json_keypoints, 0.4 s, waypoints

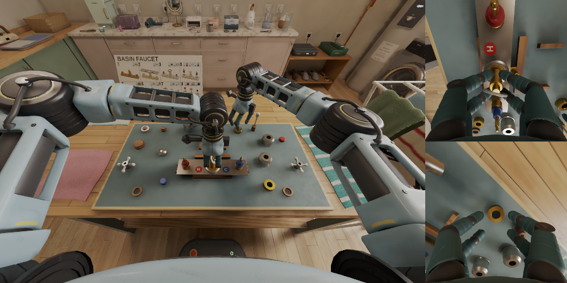R 606 -126 81, 0 0 -100, 68 -74 0, 39, tips 18 -28 131, 19 27 131, -19 28 131, -19 -28 131. L 398 -2 96, 0 0 -100, 100 -4 0, 8, tips 18 12 129, 19 -12 129, -19 -13 130, -19 13 130. Base. Head 0 51. Camera 131 -1 534, 63 0 -78, 0 -100 0
{"right": {"points": [605.9, -126.7, 201.5, 586.1, -104.8, 81.5, 626.0, -148.1, 81.5], "thumb": [18.4, -27.8, 130.7], "index": [18.6, 27.3, 130.6], "middle": [-18.6, 27.8, 131.3], "ring": [-18.6, -27.9, 130.8]}, "left": {"points": [398.2, -2.4, 215.7, 411.8, -2.9, 95.6, 384.2, -1.9, 95.7], "thumb": [18.3, 11.8, 129.4], "index": [18.6, -12.0, 128.9], "middle": [-18.6, -13.2, 129.5], "ring": [-18.6, 13.4, 130.2]}, "base": [0.0, 0.0, 0.000], "head": [-0.004, 0.892]}

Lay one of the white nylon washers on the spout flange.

{"right": {"points": [605.9, -126.5, 201.6, 586.2, -104.8, 81.6, 626.0, -148.0, 81.6], "thumb": [18.4, -27.1, 130.7], "index": [18.6, 26.9, 130.5], "middle": [-18.6, 27.5, 130.7], "ring": [-18.6, -27.7, 130.6]}, "left": {"points": [397.7, -1.6, 189.6, 413.3, -2.4, 69.6, 381.8, -1.3, 69.6], "thumb": [18.3, 13.7, 130.8], "index": [18.6, -14.0, 131.1], "middle": [-18.6, -13.9, 130.9], "ring": [-18.6, 12.3, 130.8]}, "base": [0.0, 0.1, 0.000]}
